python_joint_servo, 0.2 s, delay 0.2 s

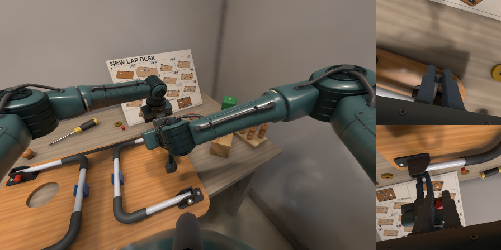R joints 97 11 -106 112 33 -64 -88, 475 105 126, 70 41 -58, -51 86 0, 13. L joints 90 20 -99 70 79 -78 -98, 602 129 45, 22 11 -97, 50 -87 1, 12. Torso joints 262. Base. Head 0 40. Camera 114 0 459, 77 0 -64, 0 -100 0
right.servo_j([1.697, 0.190, -1.852, 1.949, 0.576, -1.114, -1.535])
right.gripper.move(0.013)
left.servo_j([1.563, 0.352, -1.729, 1.215, 1.373, -1.367, -1.716])
left.gripper.move(0.012)
torso.move(0.262)
base.move(0.000, 0.000, 0.000)
head.move(0.000, 0.699)

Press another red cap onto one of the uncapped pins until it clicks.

right.servo_j([1.698, 0.190, -1.852, 1.951, 0.576, -1.116, -1.535])
right.gripper.move(0.000)
left.servo_j([1.565, 0.361, -1.730, 1.245, 1.371, -1.376, -1.702])
left.gripper.move(0.003)
